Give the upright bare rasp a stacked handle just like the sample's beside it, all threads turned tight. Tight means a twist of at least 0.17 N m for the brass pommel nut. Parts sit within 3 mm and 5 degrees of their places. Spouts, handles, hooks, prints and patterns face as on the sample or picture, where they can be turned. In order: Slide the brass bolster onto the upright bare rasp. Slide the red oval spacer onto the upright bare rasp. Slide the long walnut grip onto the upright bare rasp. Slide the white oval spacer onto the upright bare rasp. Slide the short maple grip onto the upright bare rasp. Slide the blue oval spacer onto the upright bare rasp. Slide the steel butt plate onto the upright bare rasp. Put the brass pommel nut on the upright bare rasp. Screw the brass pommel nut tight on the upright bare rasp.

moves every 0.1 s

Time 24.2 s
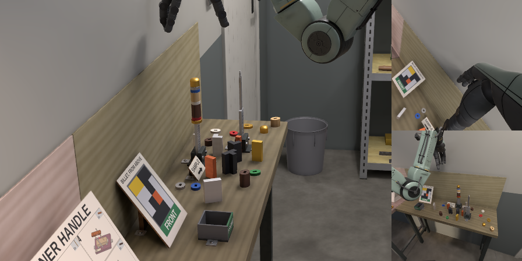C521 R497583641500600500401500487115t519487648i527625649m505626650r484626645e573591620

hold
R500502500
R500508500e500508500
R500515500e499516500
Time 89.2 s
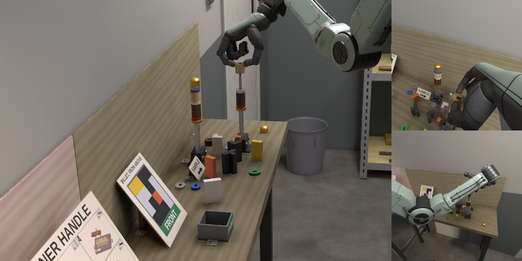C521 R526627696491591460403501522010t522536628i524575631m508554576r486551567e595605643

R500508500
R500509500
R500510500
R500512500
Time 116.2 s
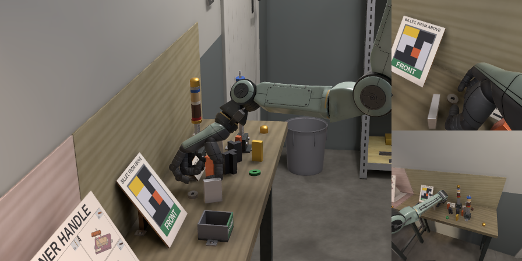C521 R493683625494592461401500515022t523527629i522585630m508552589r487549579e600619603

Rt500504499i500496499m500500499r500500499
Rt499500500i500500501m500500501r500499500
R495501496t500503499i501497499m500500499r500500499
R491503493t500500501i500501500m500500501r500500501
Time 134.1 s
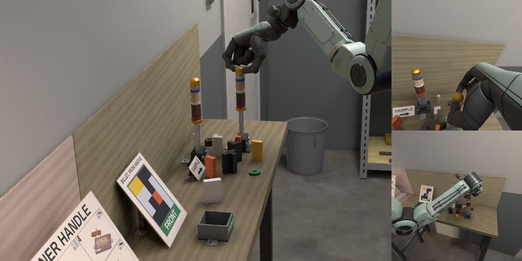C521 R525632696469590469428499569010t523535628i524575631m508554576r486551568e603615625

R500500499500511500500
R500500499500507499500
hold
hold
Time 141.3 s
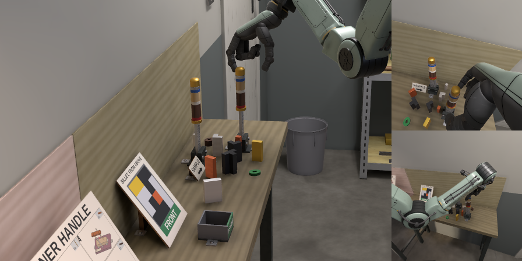C521 R534627697494592462409510540045t519514644i519604645m508552589r487549580e599608639

R517500496i499494500
R513500489i501494500
R507500484t499500500i501492500
R498500480t501500500i501493500
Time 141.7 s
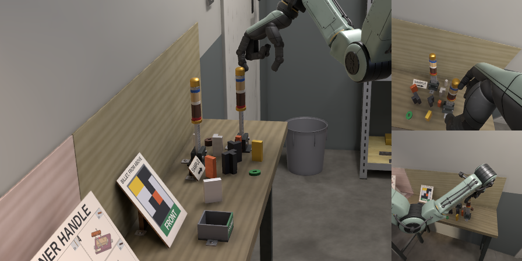C521 R540627695493592463409510541044t519514644i518601645m508552589r487549580e602610635

R491500480t499500500
R485501485
R481502493t500500499i500506501
R482503504t501500500i500507501
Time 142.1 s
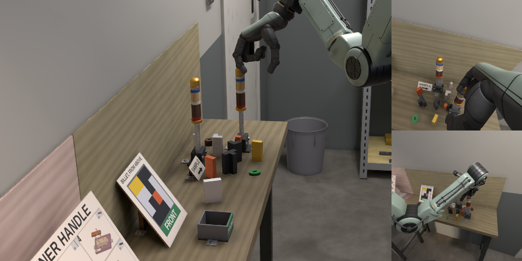C521 R535627688493592462409510540039t518514644i520592645m508552589r487549580e600611632

R486502512i499508500
R494500516i499507500
R500500518i498506500
R507500518
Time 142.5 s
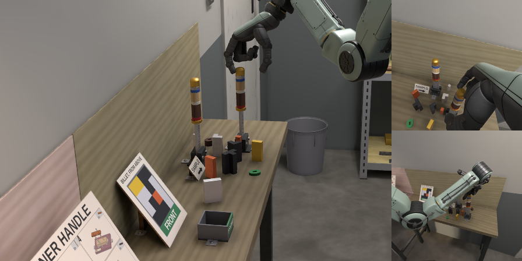C521 R532627692494592462409510539044t519514644i521602645m508552589r487549580e598608637

R513500514
R516499506i499496500
R516499498i499494500
R513500490i500493500
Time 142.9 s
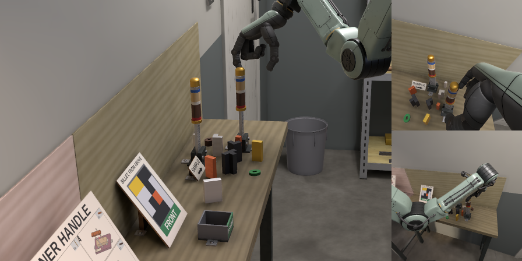C521 R538627697493592462409510540045t519514644i518604645m508552589r487549580e600609638

R508500484t499500500i501492500
R500500480t500500499i501491499
R492500479i501495499
R485501484t500499500i500501500
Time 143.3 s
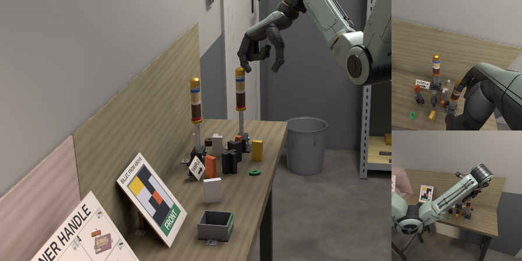C521 R540627690493592463409510541039t519514644i520592644m508552589r487549580e602611633

R481502492i500505501
R483502503i500507501
R486501511i499507501
R489496518t501500500i499507500
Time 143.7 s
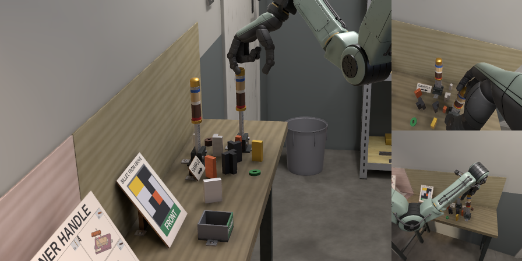C521 R533627689494592462409510540041t519513644i521594645m508552589r487549580e599610634

R491492521i498506500
R495493515
Ri499500500
R500500500i500498500
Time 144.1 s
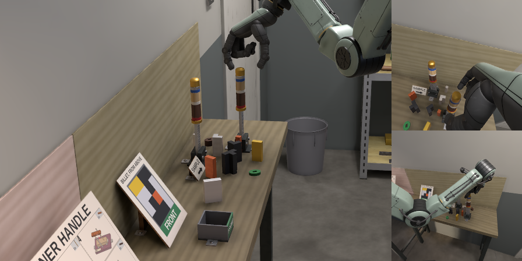C521 R530625696494592462409510540044t520513644i519601645m508552589r487549580e596607639

hold
Rt500502497i501497497
R498501500500499501500t500506491i501494492
R495501501500497501500t500505491i501495492
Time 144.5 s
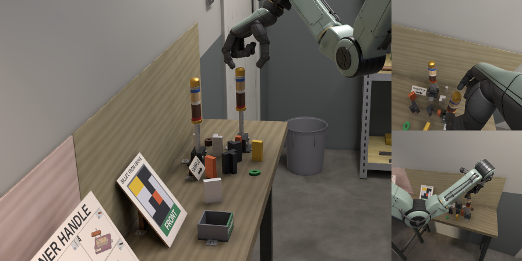C521 R530625696493592462409510539038t520517640i520595641m508552589r487549580e597607639

R494501501501496501500t501504492i501496492
R493501501501495502500t502504493i502496493
R493504501501496502500t501505495i501496495
R494507501501496502500t501504497i501496498
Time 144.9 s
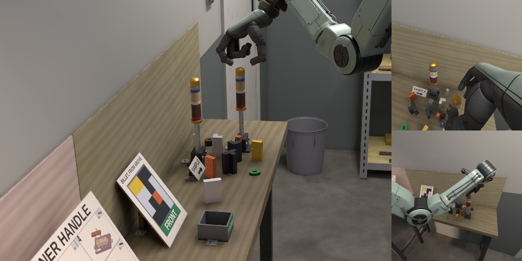C521 R527626696494593463406507533029t522523630i522589631m508552589r487549580e595606640

R496509500500496502500i500496500
R497509500500496501500t501502500i501495500
R499509500501496501500i501495500
R500508500501496502500t500503500i501494500
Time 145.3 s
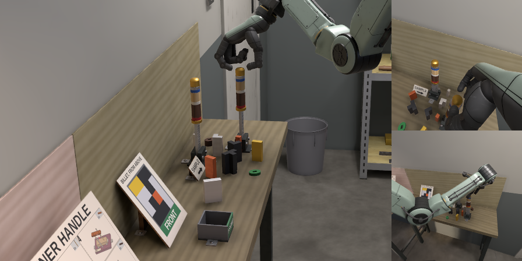C521 R526630696494593463404505527023t522526629i523583631m508552589r487549580e595605641

R500506500500496502500t500505500i501495500
R500503500500496502500i500495500
R500502500501496502500t500504500i500495500
R500501500501496502500t500503500i500495500
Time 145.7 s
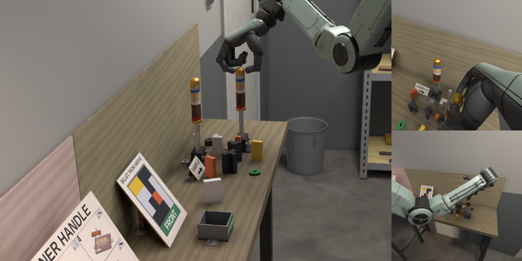C521 R526632696494593463402502522015t522530629i523577631m508552589r487549580e595605641

R500500500500496501500t500503500i501495500
R500500500500496501500t500504499i500500499
Rt500505497i501493496m500500499r500500499
Rt501512494i502487493m500500496r500500496
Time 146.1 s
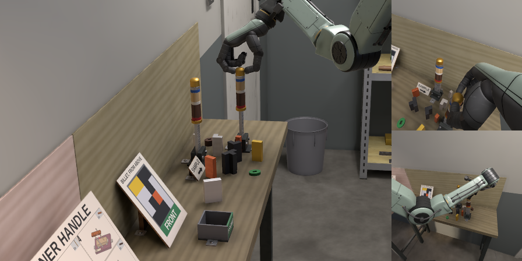C521 R526633697494593463401500516011t523533629i524575631m508552589r487549580e595604643

R500499500500502500500t502517492i504482490
R500499500500504500500m500500496r500500496
R500498500500506500500t502518492i503481490m500500496r500500497
R500498499500508500500m500500496r500500497
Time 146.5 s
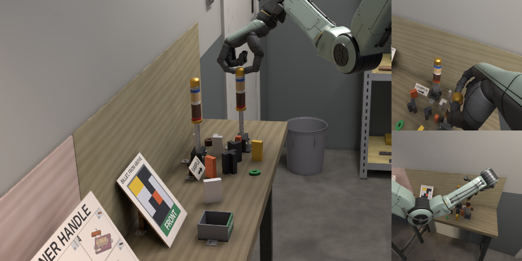C521 R526633697492593463402500520008t523535628i527574630m508553584r487549575e596606641

R500498499500513500500m500500496r500501497
R500499499500517500500
R501499499500518500500m500500496r500501497
R500499499500518500500
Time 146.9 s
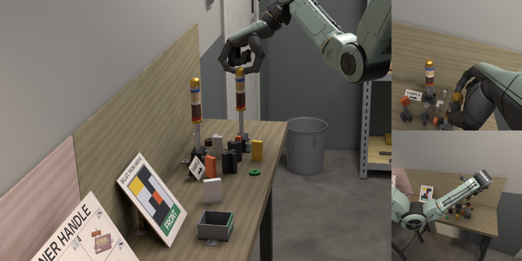C521 R526633697485593466408500540008t522536628i527574631m508553580r487550571e599610634

R500499499500514499500i501480489m500501497r500501497
R500499499500508499500
R500499500500504500500
hold
